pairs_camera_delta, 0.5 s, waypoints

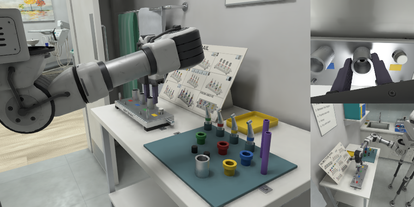R -16 -15 1005, 5 95 32, 70 20 -69, 35. Base. Camera 370, -5 -95 -32

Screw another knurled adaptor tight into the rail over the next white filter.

position x=+0 y=+0 z=+0 rotation rx=-0.2 ry=-4.3 rz=-1.4 grip=-10 | base forward=+0 left=+0 turn_left=+0.0
